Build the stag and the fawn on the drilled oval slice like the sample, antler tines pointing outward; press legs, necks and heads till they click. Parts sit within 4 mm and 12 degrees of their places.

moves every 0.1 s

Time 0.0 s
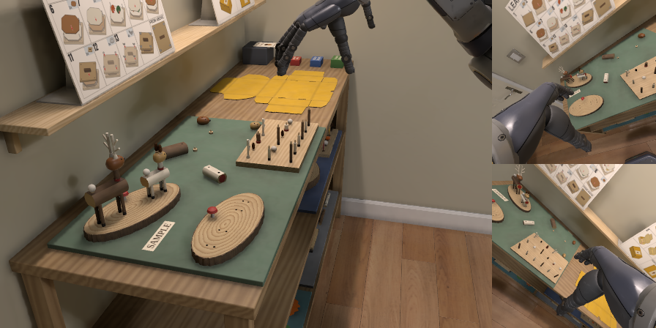C527 R561560558500600500401500516096t515488623i521606624m504606625r487607622l472604602e641563556 L529560461500600500599500484096t515512623i521394624m504394625r487393622l472396602e611559456

R501499499 L501499499
Rt500499499i500502499
Rt500492497i500509496m500505498r500503499
Rt498485492i500516491m500514492r500510495l499505497 L501500498
Rt499480487i500521486m500516488r500514491l499509493
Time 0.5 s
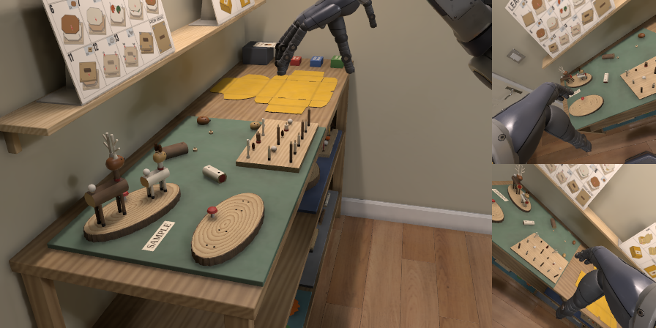C527 R561560558500600500401500516096t515481620i521611622m504612623r487610620l472605602e641563556 L529560461500600500599500484096t515512623i521394624m504394625r487393622l472396602e611559456

Rt500484487i500518486m500515488r500520485l498517486
Rt500491491i500511489m500512490r500514488l499514488
Rt501496495m500508494r500510492
Rt501498498l500505494
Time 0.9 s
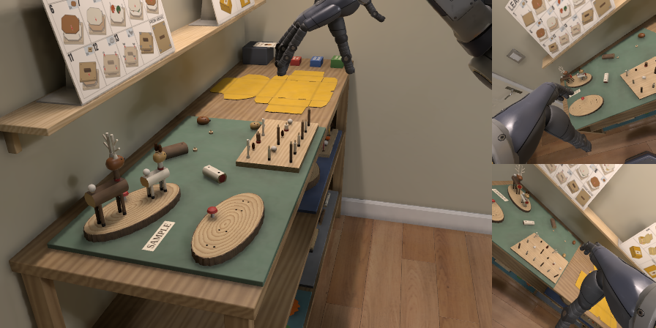C527 R561560558500600500401500516096t514465607i521629608m504629609r487629606l470621588e641563556 L529560460500600500599500484096t515512623i521394624m504394625r487393622l472396602e611559456

Rl499504495
L501499499
L499498498501500501500
L496495497501500502500
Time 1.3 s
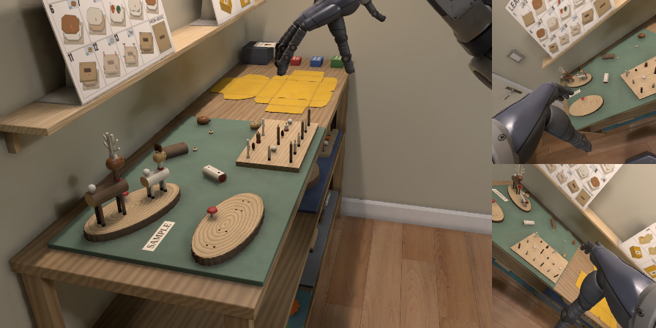C527 R561560558500600500401500516096t515464607i521630607m504630608r487631605l469624584e641563556 L529560461500600500599500484096t515512623i521394624m504394625r487393622l472396602e611559456

L493493496501499503500e491503500
L491491494501499504500e487505500
L488488493502499506500e484506499
L486485492502499507500e482506499
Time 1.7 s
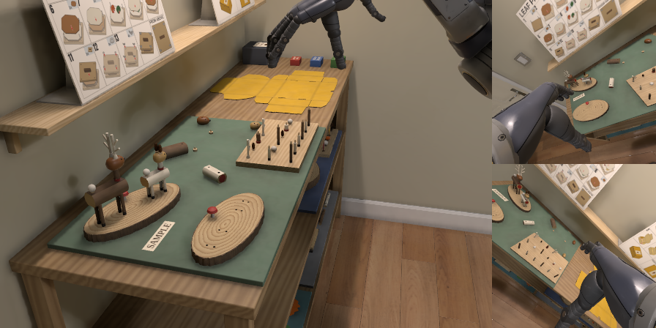C527 R561560558500600500401500516096t515464606i521630607m504630608r487631605l469625584e641563556 L524555459493600502599507485096t515512623i521394624m504394625r487393622l472396602e606561456

L485484490502499508500e479506498
L483482489501499509500e474509496
L481480488501499510500e470510494
L481479487500500511500e470510493
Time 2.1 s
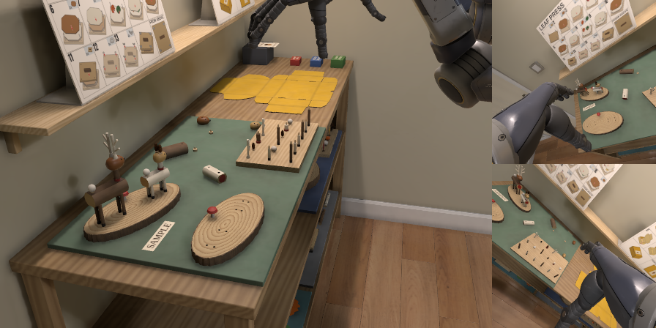C527 R561560558500600500401500516096t515464606i521630607m504630608r487631605l469625584e641563556 L517549456482598504597518487096t515512623i521394624m504394625r487393622l472396602e595564455

L481478486499500512500e469510491
L482477486498500512500e466511488
L482477486497501513500e463512484
L483479486496502513500e463513481
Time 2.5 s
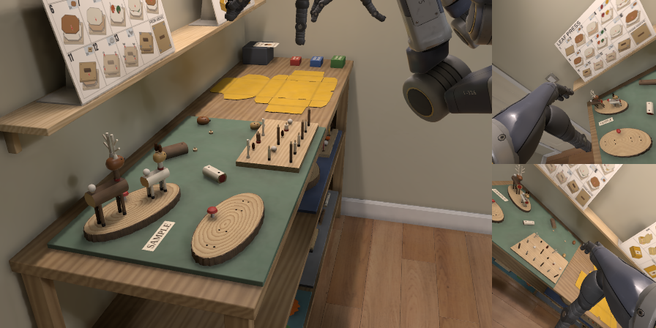C527 R561560558500600500401500516096t515464606i521630607m504630608r487631605l469625584e641563556 L506537449462592501591538485096t515512623i521394624m504394625r487393622l472396602e579569450

L484482486494502512500e464514478
L485484487491503512500e463513474
L486488488489504511500e463514469
L487493489488504510500e465514465
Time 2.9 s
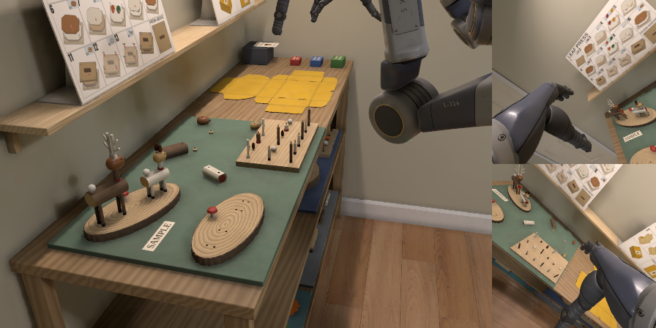C527 R561560558500600500401500516096t515464606i521630607m504630608r487631605l469625584e641563556 L498530444446583492582551475096t515512623i521394624m504394625r487393622l472396602e563575438

L487499489487504508500e468514462
L487505489486505506500e470513459
L487510489486505504500e473512456
L488514488487505503500e476511453
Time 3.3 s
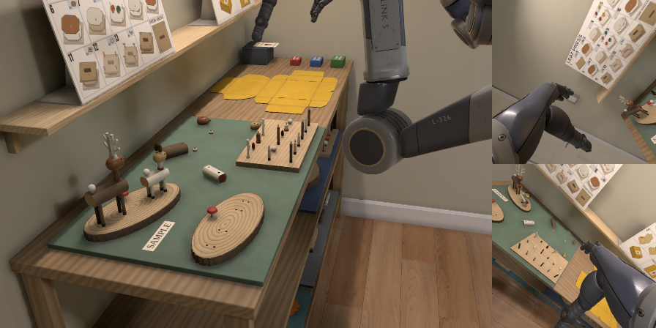C527 R561560558500600500401500516096t515464606i521630607m504630608r487631605l469625584e641563556 L491532440436574479575552458096t515512623i521394624m504394625r487393622l472396602e549580420

L489518485489505501500e480509451
L490522482491505498500e484507450
L491525479492504496500e487506449
L493527477493504495500e491504449
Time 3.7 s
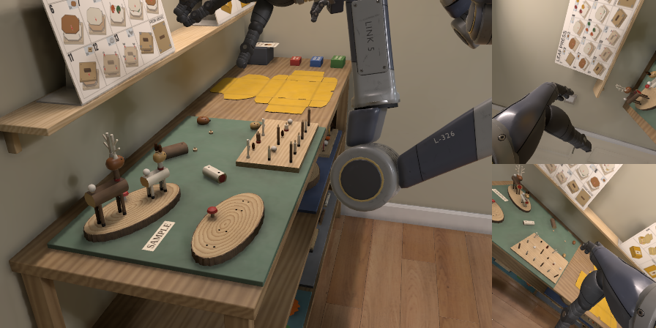C527 R561560558500600500401500516096t515464606i521630607m504630608r487631605l469625584e641563556 L486541432436571471572543445096t515512623i521394624m504394625r487393622l472396602e541584398

L496530474495503493500e495503448
L498531471497502491500e500502449
L501532466498501490500e505502450
L503532462500499489500e509502451
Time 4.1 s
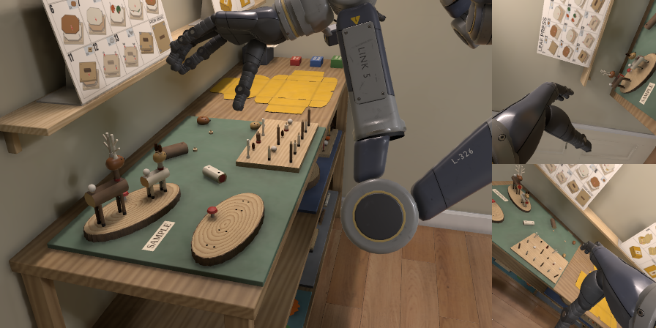C527 R561560558500600500401500516096t515464606i521630607m504630608r487631605l469625584e641563556 L484554422442575469574532441096t515512623i521394624m504394625r487393622l472396602e540585375

L506530458502496488500e512502453
L509525454504494489500e515501455
L511521452506492490500e519502457
L513517451507491490500e521501461
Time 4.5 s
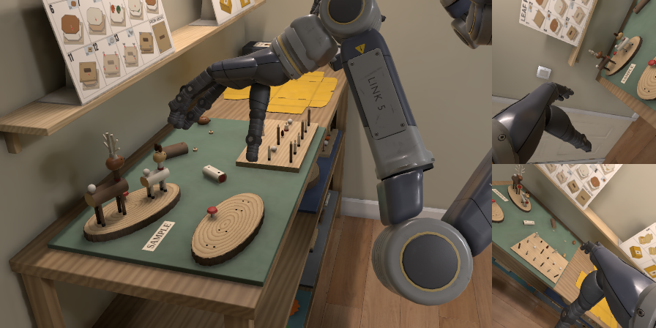C527 R561561558500600500401500516096t515464606i521630607m504630608r487631605l469625584e641563556 L488567403458585468582521447096t515512623i521394624m504394625r487393622l472396602e547586355

L516514452508490491500e524501464
L518512454509490492500e526502467
L520510457509490493500e527502470
L522509461508490494500e528500473
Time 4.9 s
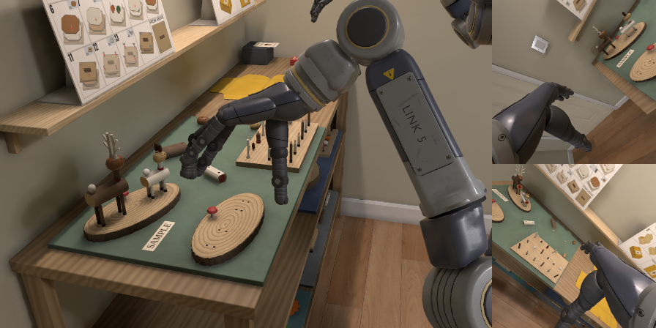C527 R561560558500600500401500516096t515464606i521630607m504630608r487631605l469625584e641563556 L496574380476594476592515464096t515512623i521394624m504394625r487393622l472396602e559588339

L523509465507490494500e528500477
L523508468507490494500e527501480
L523507472507491494500e526502483
L523506475507492495500e526501485
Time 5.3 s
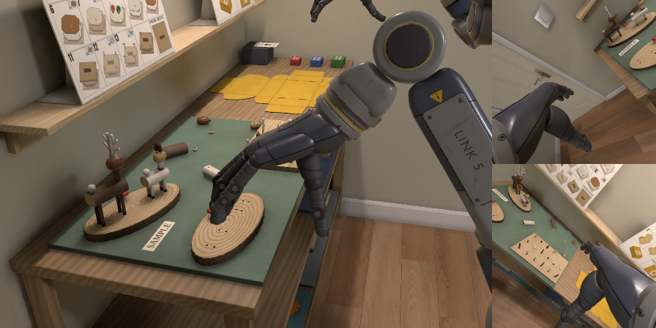C527 R561560558500600500401500516096t515464606i521630607m504630608r487631605l469625584e641563556 L506578366487598483597509479096t515512623i521394624m504394625r487393622l472396602e571588330

L522505478507492496500e526500487
L521505481506493496500e524500489
L520505484505494496500e522500492
L518504487505494497500e520501494
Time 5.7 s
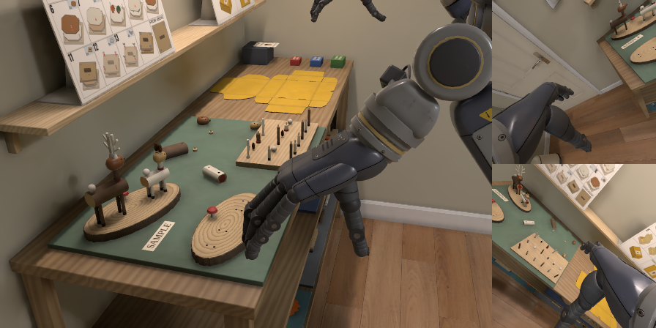C527 R561560557500600500401500516096t515464606i521630607m504630608r487631605l469625584e641563556 L515581358495600492599504491096t515512623i521394624m504394625r487393622l472396602e582589325

L517503489505495498500e518500495
L515502490504495498500e515500495
L513502492503496498500e512499497
L510501494502497498500e510499498
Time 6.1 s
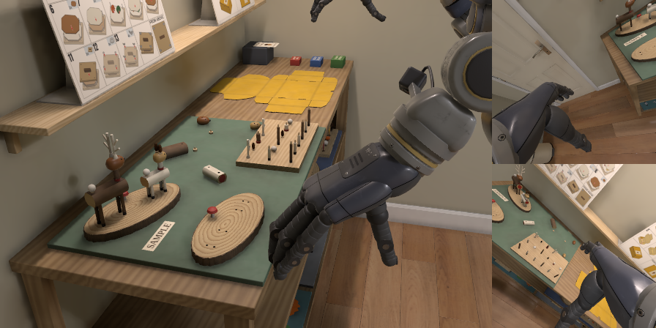C527 R561560558500600500401500516096t515464606i521630607m504630608r487631605l469625584e641563556 L522582354498600498600502498096t515512623i521394624m504394625r487393622l472396602e590589323

L508501496502498499500e507499499
L506501497502499499500e505500499
hold
hold
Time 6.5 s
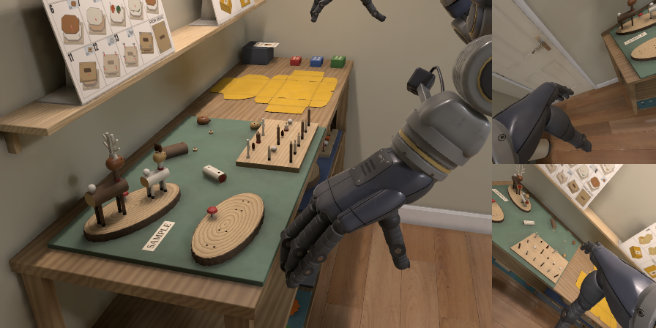C527 R561560558500600500401500516096t515464606i521630607m504630608r487631605l469625584e641563556 L524583353500600500600500501096t515512623i521394624m504394625r487393622l472396602e592589322

R500500498t500501501i500498502m500499501r500498501
R497505490500499500500t500508507i500494505m500491508r500494505l502493508
R493511481500497500500t500510508i500494505m500490508l502492509
R487517472500495500500t500504504i500494505m500495504r500495504
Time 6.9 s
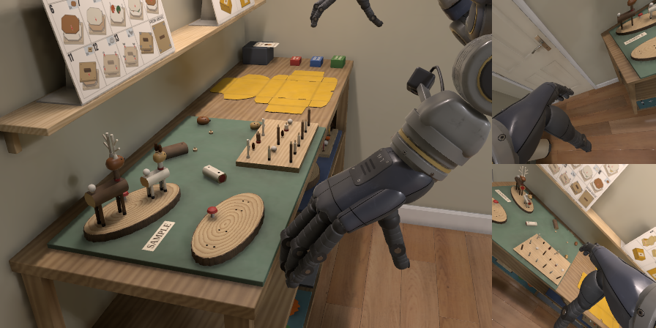C527 R559563553500600500401500514096t515470612i521625611m504623615r487626609l471620590e640565556 L524583353500600500600500500096t515512623i521394624m504394625r487393622l472396602e592589322

R483522464500494500500t500501501i500494504m500497502r500494504
R482525460500493500500t500499500e488513499
R482525459500493501500t500501501i500497502
R483524459500493501500t500503501m500499501r500499501
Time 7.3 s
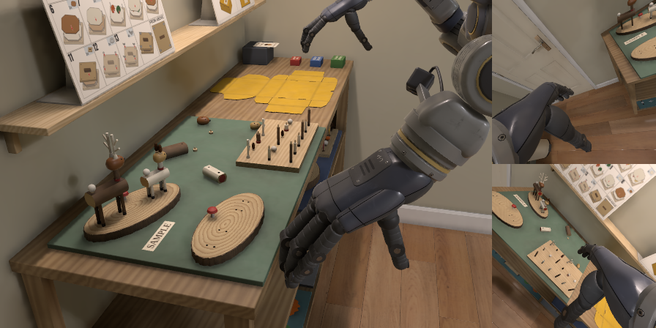C527 R550574537500600500400500504096t515471614i521620615m504621616r487621612l471617593e634571556 L524583353500600500600500500096t515512623i521394624m504394625r487393622l472396602e592589322

R483525460500493500500t500501500m500499501
R482525460500494500500t500504502i500497502m500498501
R481525460500494501500t500500501i501500500m500499500e477509497
R482524460500493501500i500501500m500501500e476508496
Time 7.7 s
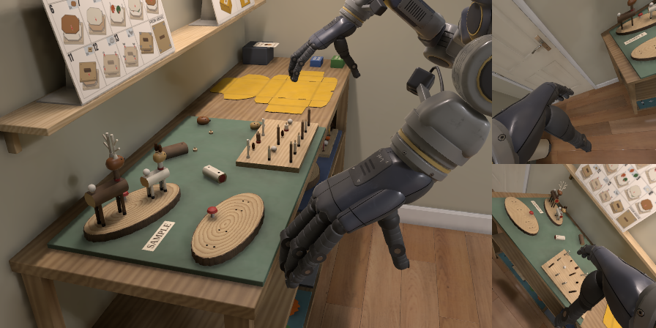C527 R541585519500600500400500494096t515475615i521618617m504619617r487621613l471617593e624576555 L524583353500600500600500500096t515512623i521394624m504394625r487393622l472396602e592589322

R483524460499493500500m500501500e474510495
R484523463499494500500e474509494
R485520467500495501500
R489515475500496501500
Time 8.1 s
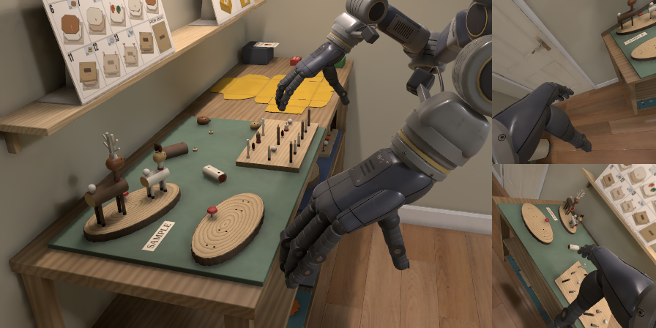C527 R533595503500600500401500484096t515474616i521620616m504620617r487621613l471617593e612580552 L524583353500600500600500500096t515512623i521394624m504394625r487393622l472396602e592589322

R494510484500497500500 L502499500
R498504493
hold
hold
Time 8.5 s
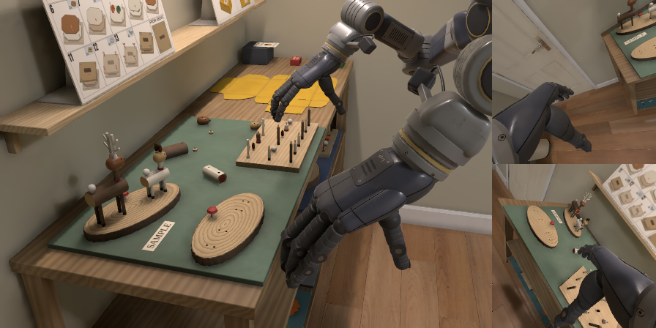C527 R531598498500600500402500482096t516474616i521620616m504620617r487621613l471617593e609581551 L524583353500600500600500500096t515512623i521394624m504394625r487393622l472396602e592589322

hold
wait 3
R502499500
hold
hold
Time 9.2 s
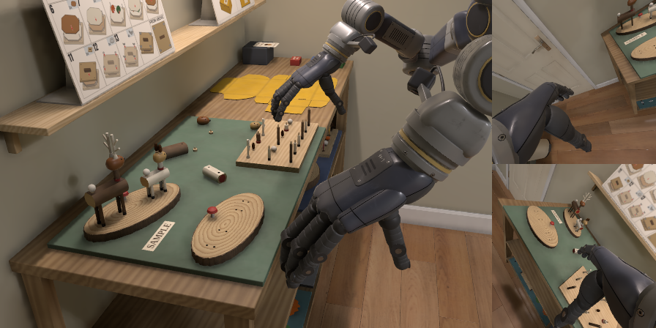C527 R532598498500600500402500482096t516474616i521620616m504620617r487621613l471617593e609581551 L524583353500600500600500500096t515512623i521394624m504394625r487393622l472396602e592589322

hold
B501496502
B503485507
B507471514
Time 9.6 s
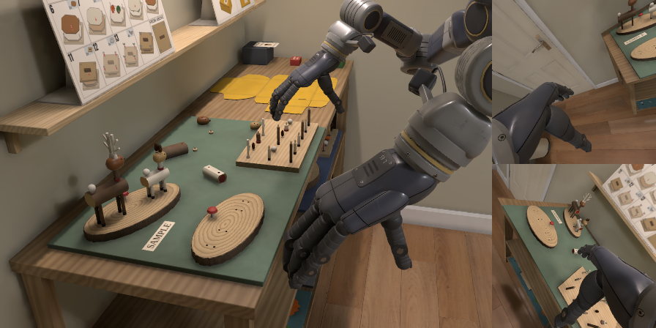C527 R530597500500600501402500480096t516474616i521620616m504620617r487621613l471617593e608581554 L525583354500600501600500502096t515512623i521394624m504394625r487393622l472396602e593589325

B510458520
B512450524
B512447525
B511451524
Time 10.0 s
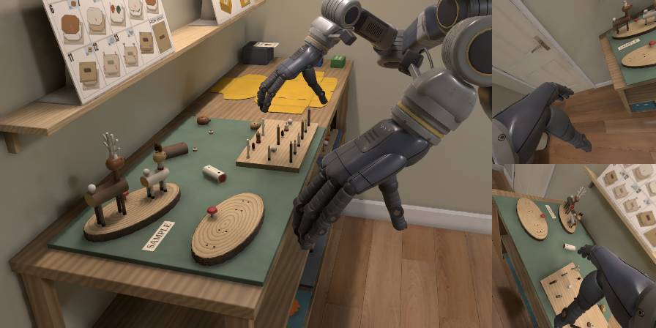C527 R524598517500600500404500473096t515474616i521620616m504620617r487621613l471617593e598581573 L529582371500600500600500509096t515512623i521394624m504394625r487393622l472396602e598589343

B509460520
B507473513
R501498496 B503487506
hold
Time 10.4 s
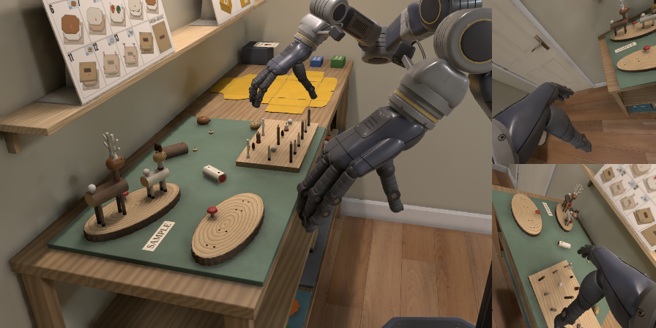C527 R520598524500600500405500470096t515474616i521620616m504620617r487621613l471617593e590581585 L530582378500600500599500513096t515512623i521394624m504394625r487393622l472396602e602589356

hold
hold
hold
hold
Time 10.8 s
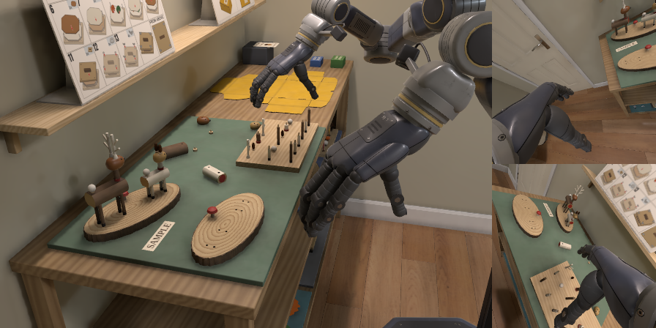C527 R520598522500600500405500470096t515474616i521620616m504620617r487621613l471617593e590581584 L531583377500600500599500513096t515512623i521394624m504394625r487393622l472396602e602589355

hold
hold
hold
R501493500
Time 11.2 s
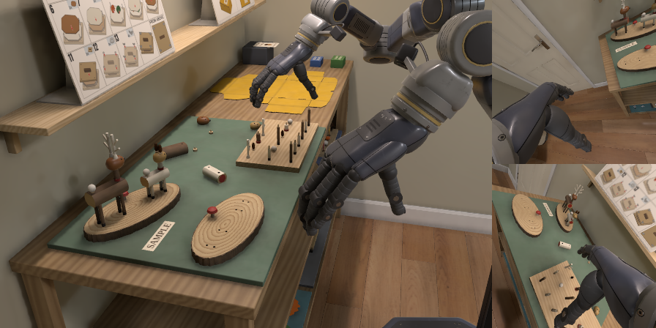C527 R520598523500600500405500470096t515474616i521620616m504620617r487621613l471617593e590581585 L531583377500600500599500513096t515512623i521394624m504394625r487393622l472396602e602589355

R500487499
R498482494500501500500
R496481488500503500500
R491487476500505500500
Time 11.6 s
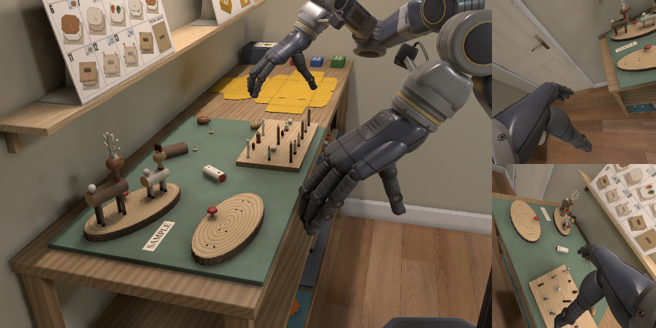C527 R518590519500600500404500473096t515474616i521620616m504620617r487621613l471617593e584576585 L531582377500600500599500513096t515512623i521394624m504394625r487393622l472396602e602589355

R486494465500507500500
R483498458500509500500e451484475
R481499455500510500500e450483467
R481499454500511501500e453486461
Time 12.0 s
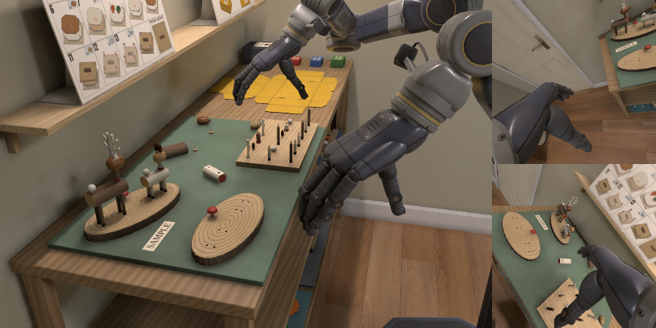C527 R509589500501600500401501487096t515474616i521620616m504620617r487621613l471617593e562570574 L531583377500600500599500513096t515512623i521394624m504394625r487393622l472396602e602589355

R482499454500512501500e457487456
R482500454500512501500e462487452
R482500454500511501500e468489450
R482499454500511500500e473489448
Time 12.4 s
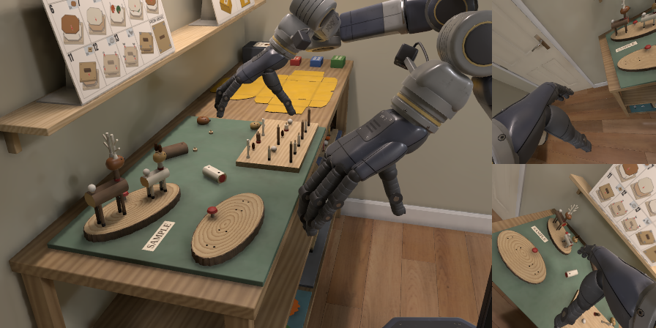C527 R502590482500600501400500503096t515474616i521620616m504620617r487621613l471617593e545564554 L531583377500600500599500513096t515512623i521394624m504394625r487393622l472396602e602589355

R482499455499512500500e479490449
R484500460499511501500e485490452
R487501466500509501500
R489503473500507501500
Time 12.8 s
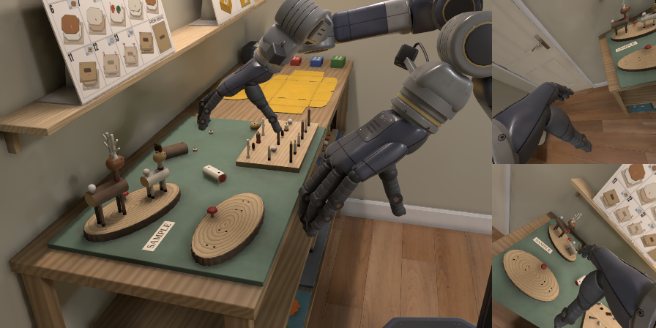C527 R493590462501600500402501521096t515474616i521620616m504620617r487621613l471617593e537560532 L531583377500600500599500513096t515512623i521394624m504394625r487393622l472396602e602589355

R491507478500506501500
R493514481500505501500
R494519483499505500500
R494524485499506500500
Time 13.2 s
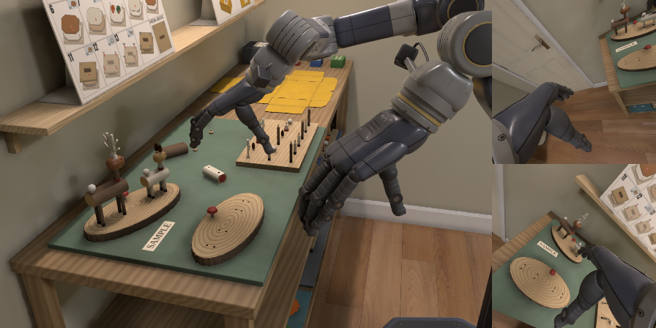C527 R489597453501600500404501529096t515474616i521620616m504620617r487621613l471617593e537561521 L531583377500600500599500513096t515512623i521394624m504394625r487393622l472396602e602589355

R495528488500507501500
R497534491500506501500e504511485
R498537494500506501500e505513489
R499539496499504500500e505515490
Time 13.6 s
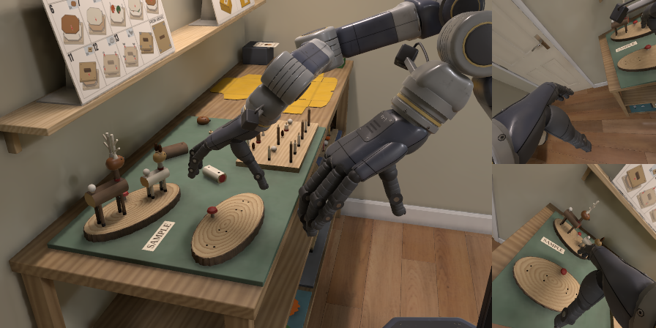C527 R487613449500600501408500538096t515474616i521620616m504620617r487621613l471617593e538566514 L531583377500600500599500513096t515512623i521394624m504394625r487393622l472396602e602589355

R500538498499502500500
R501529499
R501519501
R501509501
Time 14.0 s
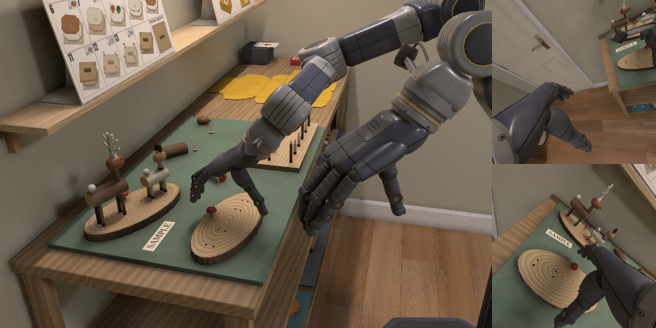C527 R487625449500600500408500539096t515474616i521620616m504620617r487621613l471617593e540572512 L531583377500600500599500513096t515512623i521394624m504394625r487393622l472396602e602589355

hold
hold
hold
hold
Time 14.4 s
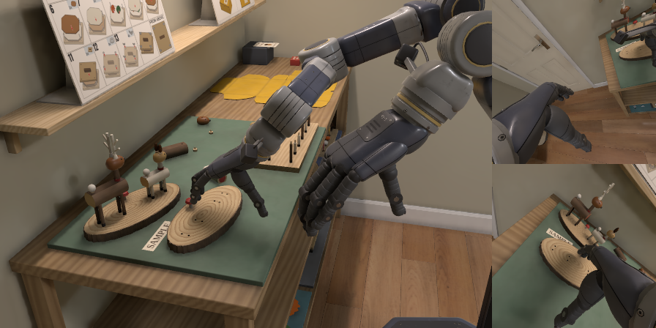C527 R487625449500600500408500539096t515474616i521620616m504620617r487621613l471617593e541572512 L531583377500600500599500513096t515512623i521394624m504394625r487393622l472396602e602589355

R501494501
R500489502
R497486504
R493487507500501500500
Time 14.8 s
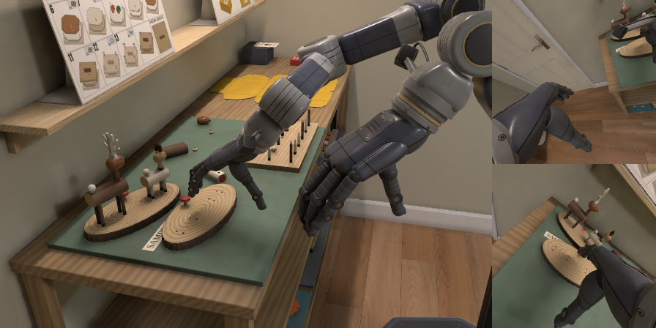C527 R486620450500600500408500539096t515474616i521620616m504620617r487621613l471617593e540571513 L531583377500600500599500513096t515512623i521394624m504394625r487393622l472396602e602589355

R485491513
R478497518500502500500
R478504518
R483509514500501500500e500500503
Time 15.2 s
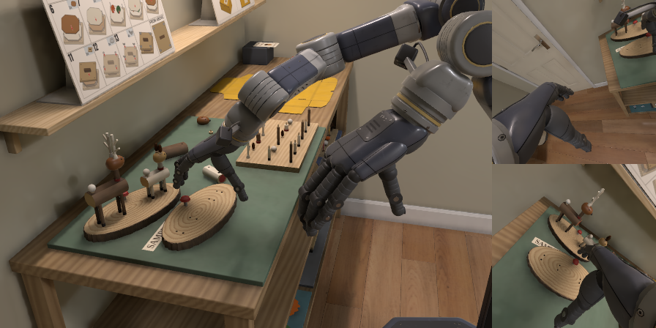C527 R478620456500600500409500541096t515474616i521620616m504620617r487621613l471617593e539570515 L531583377500600500599500513096t515512623i521394624m504394625r487393622l472396602e602589355

R491512509
R498511504
R501507501
hold
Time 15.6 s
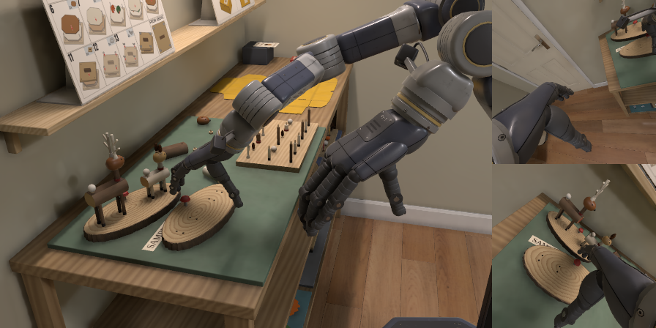C527 R475625458500600500409500542096t515474616i521620616m504620617r487621613l471617593e540571515 L531583377500600500599500513096t515512623i521394624m504394625r487393622l472396602e602589355

hold
hold
R501496501
R501493501
R501492501
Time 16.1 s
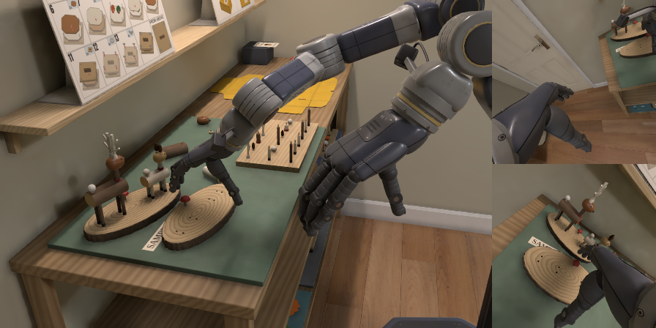C527 R475623458500600500409500542096t515474616i521620616m504620617r487621613l471617593e540570515 L531583377500600500599500513096t515512623i521394624m504394625r487393622l472396602e602589355

R501493501
hold
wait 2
Rt500501500i500499500m500499500
Rt499503502i498496503m500483503r500491503l500499501
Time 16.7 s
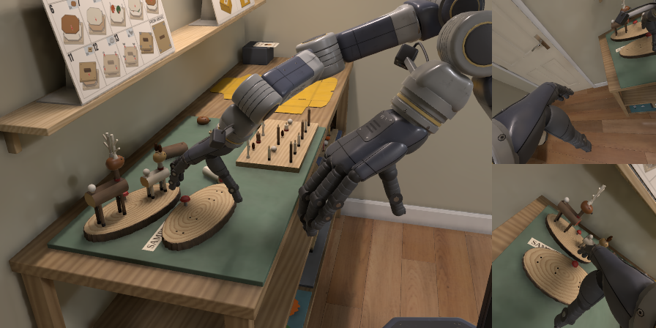C527 R475622458500600500409500542096t515474616i521619616m504620617r487621613l471617593e539570515 L531583377500600500599500513096t515512623i521394624m504394625r487393622l472396602e602589355

Rt500508505i496494505m500446493r500457503l501482511
Rt501511507i495490506m501432471r501427479l505442509
Rt502512506i496489505m502446457r502433454l507426481
Rt501507503m502475464r501464456l505445458
